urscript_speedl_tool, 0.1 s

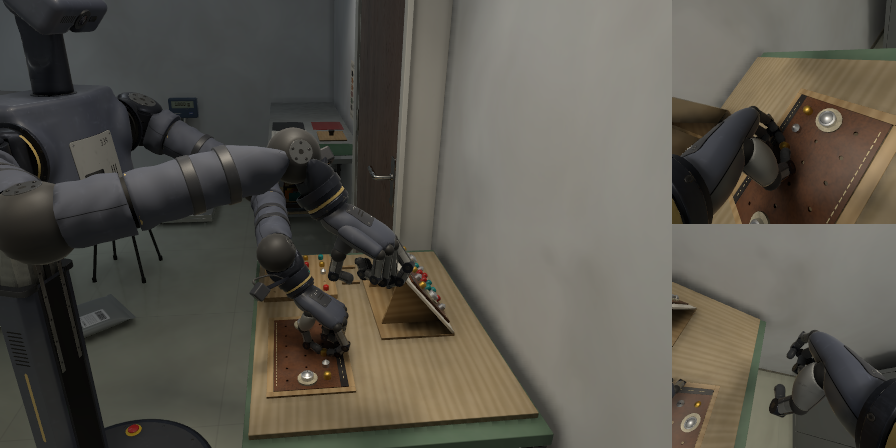R 50 369 641, 0 100 0, 98 0 -20, 28, tips 16 17 107, 16 77 108, 6 43 74, -10 40 66, -21 39 59. L -17 611 801, 1 100 -1, -93 1 36, 3, tips 19 -34 105, 18 -58 107, 7 -45 62, -10 -43 56, -22 -42 51. Base. Camera 625, 0 39 92, 100 -1 0

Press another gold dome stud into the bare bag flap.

speedl(in_tool([0.000, 0.000, 0.000, 0.00, 0.00, 0.00]), a=5) # right
rq_move(180) # right
set_thumb([0.000, 0.000, 0.000]) # right
set_index([0.000, 0.000, 0.000]) # right
set_middle([0.000, 0.000, 0.000]) # right
set_ring([0.000, 0.000, 0.000]) # right
set_little([0.000, 0.000, 0.000]) # right
speedl(in_tool([0.008, -0.006, 0.005, 0.00, 0.00, 0.00]), a=5) # left
rq_move(255) # left
set_thumb([-0.011, -0.002, -0.007]) # left
set_index([0.000, 0.000, 0.000]) # left
set_middle([0.000, 0.000, 0.000]) # left
set_ring([0.000, 0.000, 0.000]) # left
set_little([0.000, 0.000, 0.000]) # left
set_base([0.000, 0.000, 0.00])
